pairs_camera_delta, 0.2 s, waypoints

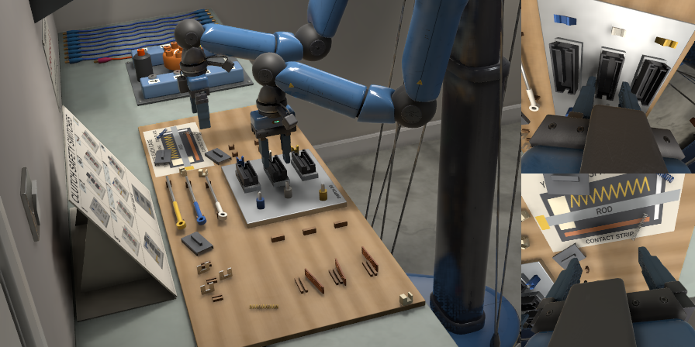R -157 -152 1871, 8 86 50, -26 -47 84, 94. L 36 -35 1673, 8 86 50, 96 -19 19, 40. Base. Camera 890, -8 -86 -50

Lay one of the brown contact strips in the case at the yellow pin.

R: position x=+0 y=+0 z=-1 | L: position x=+29 y=+8 z=-65 rotation rx=+0.5 ry=+0.1 rz=+0.6 grip=-26 | base forward=+0 left=+0 turn_left=+0.0
